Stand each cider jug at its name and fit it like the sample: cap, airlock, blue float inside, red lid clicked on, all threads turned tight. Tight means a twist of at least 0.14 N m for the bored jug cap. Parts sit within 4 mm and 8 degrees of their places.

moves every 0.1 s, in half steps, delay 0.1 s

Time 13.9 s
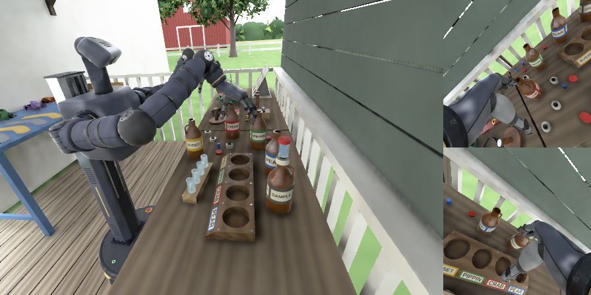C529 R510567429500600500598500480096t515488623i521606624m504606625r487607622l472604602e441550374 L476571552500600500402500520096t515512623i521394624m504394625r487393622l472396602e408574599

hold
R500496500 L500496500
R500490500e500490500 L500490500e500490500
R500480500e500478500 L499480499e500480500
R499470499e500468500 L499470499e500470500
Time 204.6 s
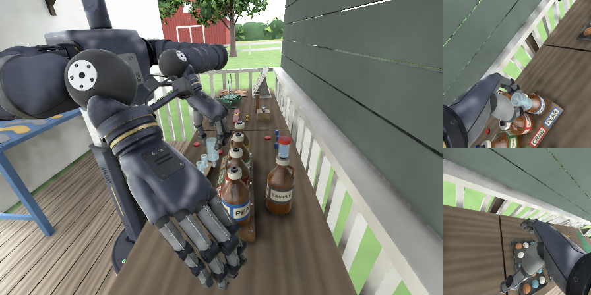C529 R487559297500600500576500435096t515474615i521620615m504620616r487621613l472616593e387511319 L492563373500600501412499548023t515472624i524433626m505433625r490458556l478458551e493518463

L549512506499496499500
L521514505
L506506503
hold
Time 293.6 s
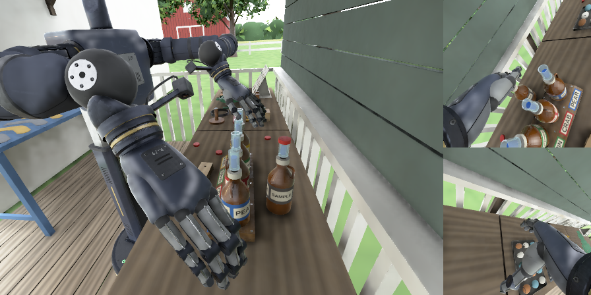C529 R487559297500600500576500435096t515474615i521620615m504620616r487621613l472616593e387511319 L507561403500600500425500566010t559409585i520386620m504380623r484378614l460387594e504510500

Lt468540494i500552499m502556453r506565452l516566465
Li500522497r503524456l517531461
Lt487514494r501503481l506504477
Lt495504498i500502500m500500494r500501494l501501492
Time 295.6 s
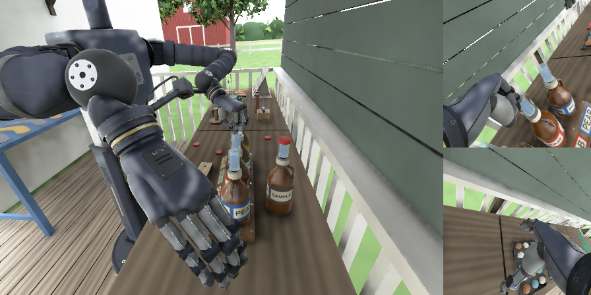C529 R487559297500600500576500435096t515474615i521620615m504620616r487621613l472616593e387511319 L507573404518594472429532562000t521456580i517453624m506456574r490460566l478461559e504525511

hold
hold
L499502501
L497502500
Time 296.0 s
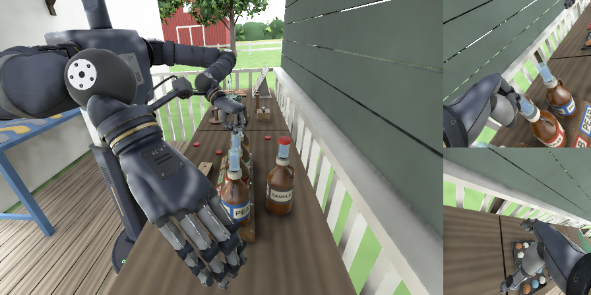C529 R487559297500600500576500435096t515474615i521620615m504620616r487621613l472616593e387511319 L507574404519594471429533562000t521456580i517453624m506456574r490460566l478461559e503526511

Li500499500
L496502498
Li500498501
L499500499
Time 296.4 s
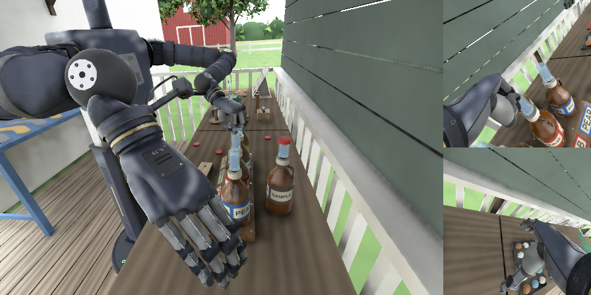C529 R487559297500600500576500435096t515474615i521620615m504620616r487621613l472616593e387511319 L506574404519594471429533562000t521456580i518454624m506456574r490460566l478461559e503527510

L500496500
L500490500
L501478499
L500468500i499500500
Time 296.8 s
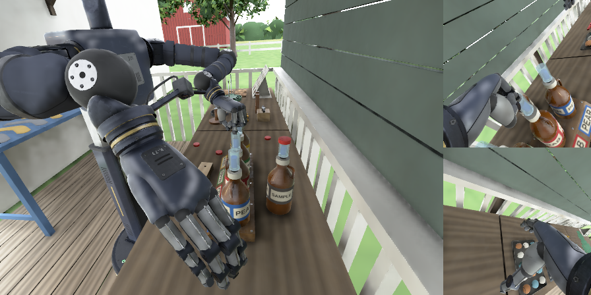C529 R487559297500600500576500435096t515474615i521620615m504620616r487621613l472616593e387511319 L506572404518594472429533562000t521456581i517452625m506456574r490460566l478461559e503526510

L500470500504500502500
L501480499507500505500e505470493
L501490499510500507500
L501496499510498507500
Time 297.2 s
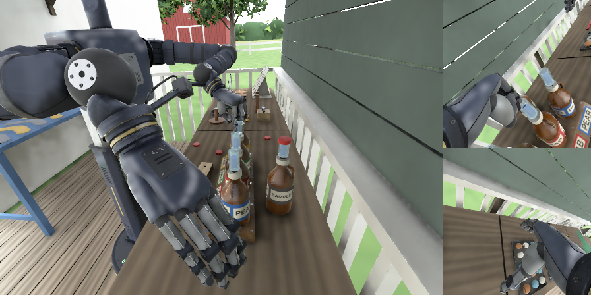C529 R487559297500600500576500435096t515474615i521620615m504620616r487621613l472616593e387511319 L507567404516595475428529563000t521456581i517452625m506456574r490460566l478461559e504521510

L500498497511498506500
L500500497511500506500
L501500499510500507500
L501498499510498507500
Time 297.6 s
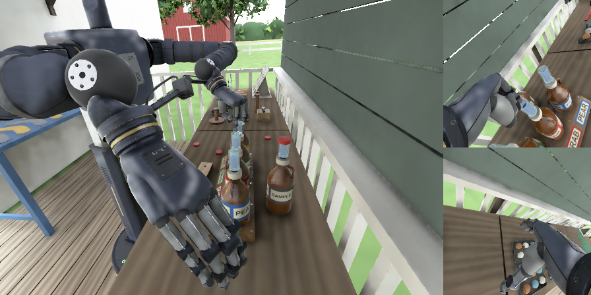C529 R487559297500600500576500435096t515474615i521620615m504620616r487621613l472616593e387511319 L506567403511598483426520565000t521456581i517452625m506456574r490460566l478461559e504518506

L501498499511500506500
L500500497511500506500
L500500497508500506500
L501500499508500506500
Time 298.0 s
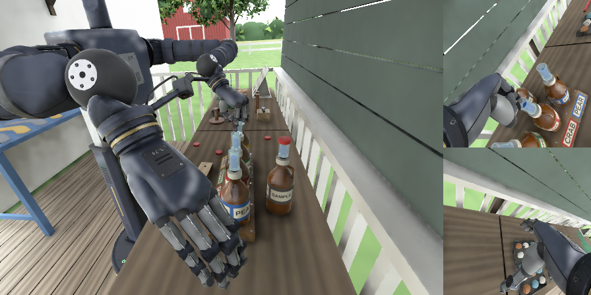C529 R487559297500600500576500435096t515474615i521620615m504620616r487621613l472616593e387511319 L506567403506599491425511566000t521456581i517452625m506456574r490460566l478461559e505515503

L503500500511500506500
L500500500511500506500
L499500499508500506500
L500498497507500505500
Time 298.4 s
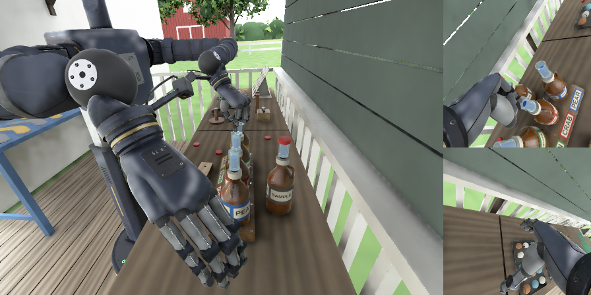C529 R487559297500600500576500435096t515474615i521620615m504620616r487621613l472616593e387511319 L506567403501600498425502566000t521456581i517452625m506456574r490460566l478461559e505514500

hold
hold
hold
L499488501
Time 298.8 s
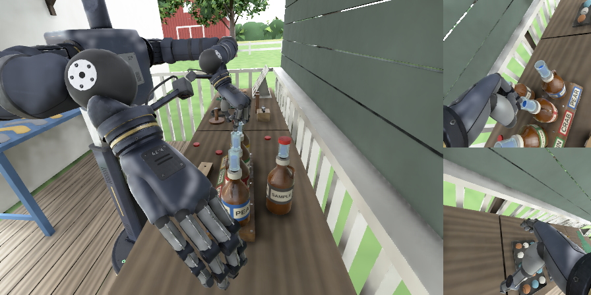C529 R487559297500600500576500435096t515474615i521620615m504620616r487621613l472616593e387511319 L507567403500600501425500566000t521456581i517452625m506456574r490460566l478461559e504513499

L500476500
L500462500
L500454500e499470499
L500460503
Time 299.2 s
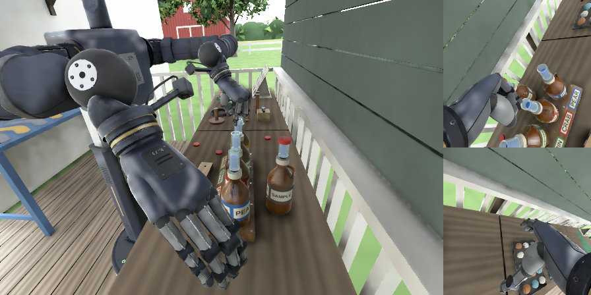C529 R487559297500600500576500435096t515474615i521620615m504620616r487621613l472616593e387511319 L506560403500600500425500566000t521456581i517452625m506456574r490460566l478461559e504511499

L499472501
L500486500
hold
hold
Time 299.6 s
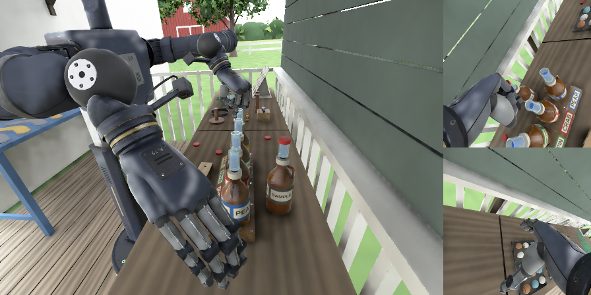C529 R487559297500600500576500435096t515474615i521620615m504620616r487621613l472616593e387512319 L506555403500600501425500566000t521456581i517452625m506456574r490460566l478461559e504506499

hold
Lt500500502i500497501m500500501
Lt499502517i499483504m500500512
Lt497519538i501466504m499487534
Lt495547540i503454500m499456547
Lt496550524i505463497m501442536l501500500
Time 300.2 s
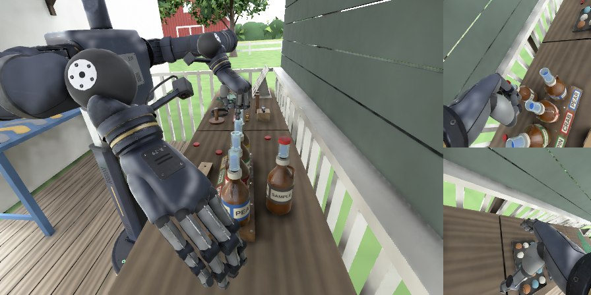C529 R487559297500600500576500435096t515474615i521620615m504620616r487621613l472616593e387512319 L507555403500600500425500566000t520458599i516435628m506456590r490460566l478461559e504506499

Lt497537506i506473495m502453516
Lt499518498m501475502
Lm500491499
hold
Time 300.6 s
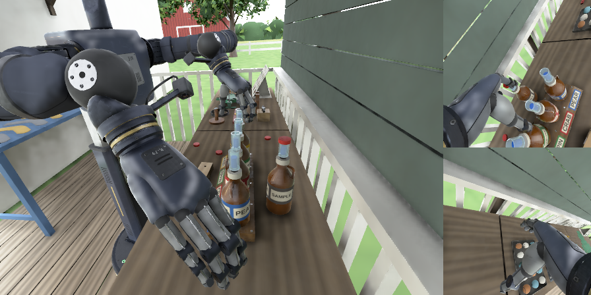C529 R487559297500600500576500435096t515474615i521620615m504620616r487621613l472616593e387512319 L507555403500600500425500566096t515509624i523398626m506397626r490460566l478461559e504506499

L498498504t500492501i500503500m500503499
L491498522500508500500t500488501i500511500m500512500
L480502543500518500500t500485501m500512500
L470518568500530500500t500487500i501506499m500512500
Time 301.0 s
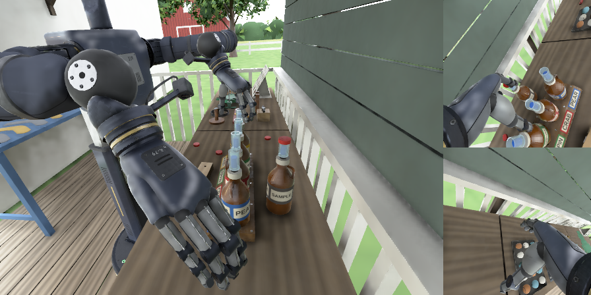C529 R487559297500600500576500435096t515474615i521620615m504620616r487621613l472616593e387512319 L506555405500600501427500568089t515505624i523402627m506399625r490460566l479461559e504506502

L462538589500538500500t499487500i501508499m500512500
L458552599500540500500t499488500i500511500m500512500e484526613
L456556597500540500500t500494500i500511500m500511500e474524611
L456558594501542501500t500496500i500505500m500505500e466526610
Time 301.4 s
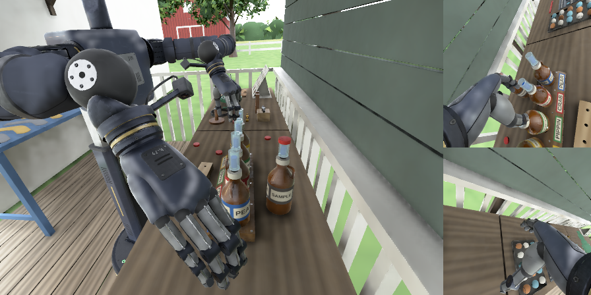C529 R487559297500600500576500435096t515474615i521620615m504620616r487621613l472616593e387511319 L498562423501600500447500585059t515489624i524415625m506415625r490460566l479461559e503511523

L458560593500542503500t500501500i500501500m501500500e456524609
L458560593500540503500t501490499i499505499m500504499r500500499l500500499
L459560595501540501500t500499500i500502500m500502500r500501500l501500500
L458562593500540500500t501491499i500505500m500506499r500500499
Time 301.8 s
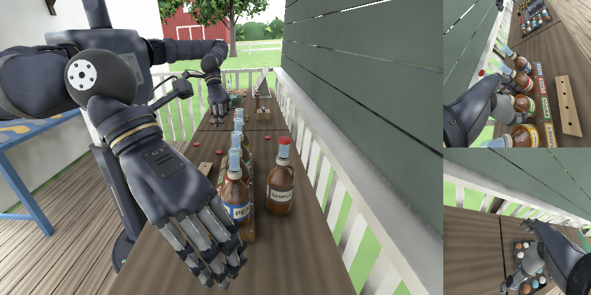C529 R487559297500600500576500435096t515474615i521620615m504620616r487621613l472616593e387511319 L488576444500600500476500597049t515485624i524420625m506420625r490460566l478461559e493516547

L458562593500540500500t500504500i500499500m500500501r500500501l500500501
L459562592500540500500i500499500
L459562592500540500500
L459564592501540501500m500499500
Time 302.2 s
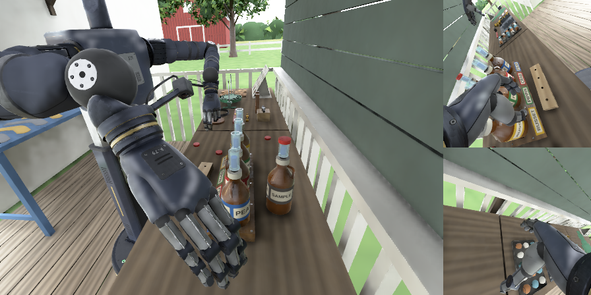C529 R487559297500600500576500435096t515474615i521620615m504620616r487621613l472616593e387511319 L479589465500600500506500600045t515483624i523422625m506423625r490460566l478461560e479518565

L461564590501540499500
L461564590501542499500
L459564592500542500500
L459564592500540500500
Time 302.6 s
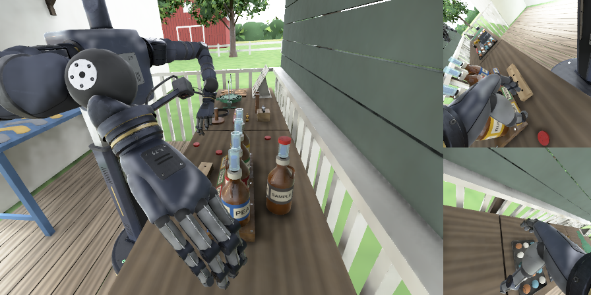C529 R487559297500600500576500435096t515474615i521620615m504620616r487621613l472616593e387511319 L470604485500600500535500594047t515485624i524422625m506422626r490460566l478461560e467518574

L461564590500540500500
L461566590500542500500
L461566590501540499500
L461564588501540499500
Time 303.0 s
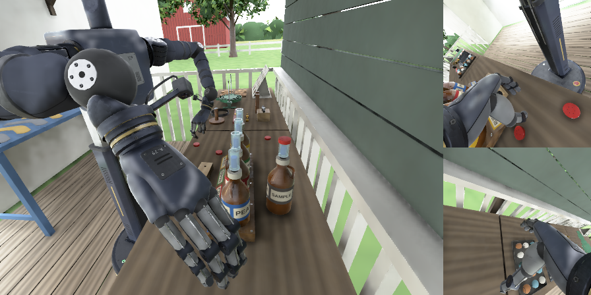C529 R487559297500600500576500435096t515474615i521620615m504620616r487621613l472616593e387511319 L461618505500600500562501579048t515485624i524422625m506422626r490460566l478461560e460518578

L463560583500538500500
L470546565500530500500
L480530546500520500500
L490516525500512500500
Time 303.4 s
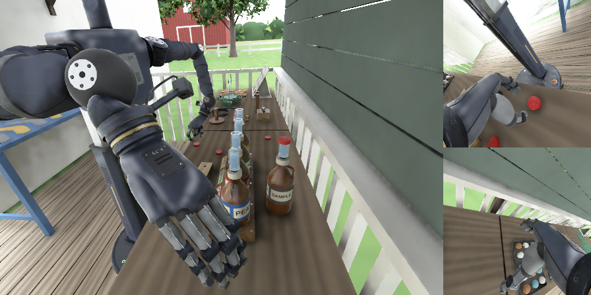C529 R487559297500600500576500435096t515474615i521620615m504620616r487621613l472616593e387511319 L453631523500600500580500559048t515485624i524422625m506422626r490460566l478461560e460519578

L498508507
hold
hold
hold
